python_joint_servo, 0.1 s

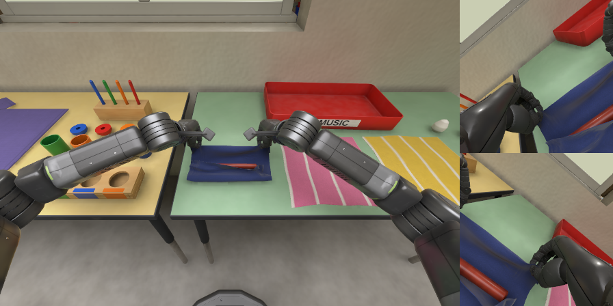R joints 64 34 -57 105 31 -76 53, 583 -108 67, 16 8 -98, 98 11 16, 0, tips 16 45 122, 21 57 125, 4 55 124, -12 51 122, -28 53 109. L joints 75 39 -72 106 36 -71 63, 581 111 68, 16 -9 -98, -98 10 -17, 0, tips 17 -46 122, 22 -59 126, 4 -54 124, -12 -52 121, -28 -53 109. Torso joints 205. Base. Head 0 40. Camera 142 0 510, 67 0 -74, 0 -100 0
right.servo_j([1.121, 0.589, -0.995, 1.841, 0.547, -1.334, 0.925])
right.gripper.move(0.000)
right.move_thumb(0.016, 0.045, 0.122)
right.move_index(0.021, 0.057, 0.125)
right.move_middle(0.004, 0.055, 0.124)
right.move_ring(-0.012, 0.051, 0.122)
right.move_little(-0.028, 0.053, 0.109)
left.servo_j([1.313, 0.676, -1.256, 1.854, 0.624, -1.233, 1.102])
left.gripper.move(0.000)
left.move_thumb(0.017, -0.046, 0.122)
left.move_index(0.022, -0.059, 0.126)
left.move_middle(0.004, -0.054, 0.124)
left.move_ring(-0.012, -0.052, 0.121)
left.move_little(-0.028, -0.053, 0.109)
torso.move(0.205)
base.move(0.000, 0.000, 0.000)
head.move(0.001, 0.698)

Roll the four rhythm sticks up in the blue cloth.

right.servo_j([1.121, 0.571, -0.999, 1.783, 0.558, -1.308, 0.902])
right.move_thumb(0.018, 0.063, 0.113)
right.move_index(0.020, 0.043, 0.119)
right.move_middle(0.004, 0.050, 0.122)
right.move_little(-0.027, 0.053, 0.109)
left.servo_j([1.308, 0.657, -1.260, 1.797, 0.638, -1.206, 1.076])
left.move_thumb(0.018, -0.065, 0.113)
left.move_index(0.020, -0.044, 0.120)
left.move_middle(0.004, -0.049, 0.122)
left.move_little(-0.028, -0.054, 0.109)
